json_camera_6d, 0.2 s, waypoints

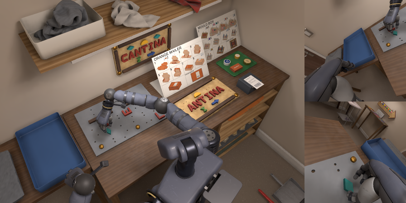R -272 163 1432, 4 64 76, -47 68 -56, 19, tips 16 23 124, 15 71 125, 6 43 74, -10 40 66, -22 39 60. L -297 352 1014, 3 65 76, 74 50 -45, 96, tips 15 12 123, 21 -106 124, 4 -106 125, -13 -107 122, -28 -104 102. Base. Camera 1246, -3 -64 -76
{"right": {"position": [-0.272, 0.163, 1.432], "rotation": [0.880, 0.341, -0.329, -0.473, 0.684, -0.556], "gripper": 0.019, "thumb": [0.016, 0.023, 0.124], "index": [0.015, 0.071, 0.125], "middle": [0.006, 0.043, 0.074], "ring": [-0.010, 0.040, 0.066], "little": [-0.022, 0.039, 0.060]}, "left": {"position": [-0.297, 0.352, 1.014], "rotation": [0.672, -0.578, 0.463, 0.740, 0.499, -0.451], "gripper": 0.096, "thumb": [0.015, 0.012, 0.123], "index": [0.021, -0.106, 0.124], "middle": [0.004, -0.106, 0.125], "ring": [-0.013, -0.107, 0.122], "little": [-0.028, -0.104, 0.102]}, "base": [0.000, 0.000, 0.000]}

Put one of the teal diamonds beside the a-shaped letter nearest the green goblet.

{"right": {"position": [-0.272, 0.163, 1.433], "rotation": [0.879, 0.345, -0.329, -0.475, 0.683, -0.554], "gripper": 0.020, "thumb": [0.015, 0.023, 0.124], "index": [0.015, 0.071, 0.125], "middle": [0.006, 0.043, 0.074], "ring": [-0.010, 0.040, 0.066], "little": [-0.021, 0.039, 0.059]}, "left": {"position": [-0.297, 0.353, 1.014], "rotation": [0.672, -0.579, 0.462, 0.740, 0.499, -0.451], "gripper": 0.096, "thumb": [0.015, 0.012, 0.123], "index": [0.021, -0.106, 0.124], "middle": [0.004, -0.106, 0.125], "ring": [-0.013, -0.107, 0.122], "little": [-0.028, -0.104, 0.102]}, "base": [0.000, 0.000, 0.000]}
